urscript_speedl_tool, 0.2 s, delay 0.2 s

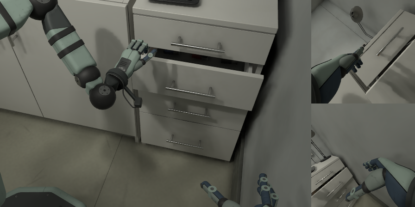R 131 471 229, -16 33 93, 99 7 14, 81, tips 13 -10 103, 18 89 104, 3 90 105, -11 90 102. L -39 630 719, 38 57 73, -26 82 -51, 0, tips 54 -80 67, 19 -68 88, 4 -71 93, -11 -66 89. Camera 805, 0 76 65, 100 0 0

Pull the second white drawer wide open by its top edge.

speedl(in_tool([0.000, 0.000, 0.000, 0.00, 0.00, 0.00]), a=5) # right
rq_move(0) # right
set_thumb([0.000, 0.000, 0.000]) # right
set_index([0.000, 0.000, 0.000]) # right
set_middle([0.000, 0.000, 0.000]) # right
set_ring([0.000, 0.000, 0.000]) # right
speedl(in_tool([-0.025, -0.020, 0.110, 0.00, 0.00, 0.00]), a=5) # left
rq_move(255) # left
set_thumb([0.000, 0.000, 0.000]) # left
set_index([0.000, 0.000, 0.000]) # left
set_middle([0.000, 0.000, 0.000]) # left
set_ring([0.000, 0.000, 0.000]) # left
